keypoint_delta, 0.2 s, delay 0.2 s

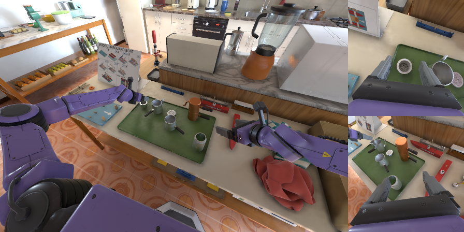R 223 414 304, -29 64 71, 93 0 38, 86. L -214 541 628, 22 71 67, 95 0 -31, 74. Base. Camera 631, 0 75 66, 100 0 0

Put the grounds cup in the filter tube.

R500500500 L504529510500502498500502498 B500500500
